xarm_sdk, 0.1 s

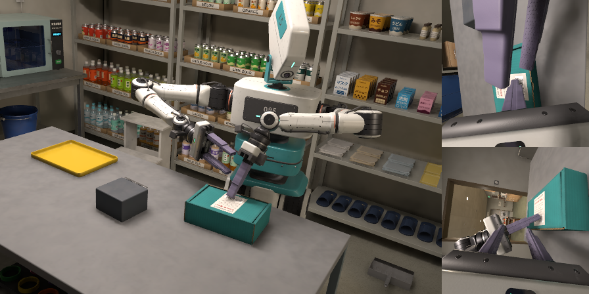R 459 -47 165, 47 87 -17, -8 -15 -99, 60. L 518 -10 86, 44 -25 -86, -88 8 -47, 0. Base. Camera 1672 304 718, -89 -28 -37, -34 94 9
right.set_servo_cartesian([459.5, -47.4, 164.7, -99.7, 0.0, -28.2])
right.set_gripper_position(400)
left.set_servo_cartesian([518.0, -9.7, 85.7, -151.2, -10.6, -101.1])
left.set_gripper_position(0)
base.move(0.0, 0.0, 0.0)

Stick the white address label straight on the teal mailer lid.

right.set_servo_cartesian([459.5, -47.3, 164.5, -99.7, 0.1, -28.1])
left.set_servo_cartesian([518.4, -10.6, 83.7, -151.4, -10.5, -101.2])
base.move(0.1, -0.2, 0.0)
